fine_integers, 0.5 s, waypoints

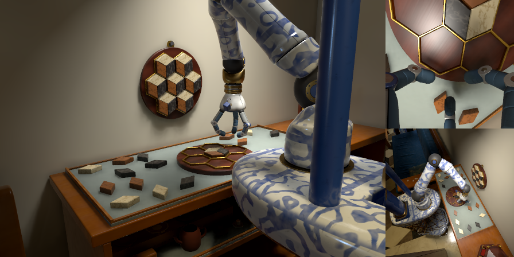R 454 -100 66, -1 3 -100, 99 10 -1, 47, tips 0 -32 133, 27 16 132, -27 16 133. Base. Camera -343 622 374, 79 -55 -25, -58 -82 -3
45449,-9960,6638,-20819,-23087,-274,4716,0,-3193,13273,2719,1580,13243,-2701,1594,13303,0,0,0

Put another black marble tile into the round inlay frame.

48300,-29895,6586,-19045,-24885,-83,4738,0,-3220,13274,2661,1579,13240,-2637,1587,13298,4,0,2
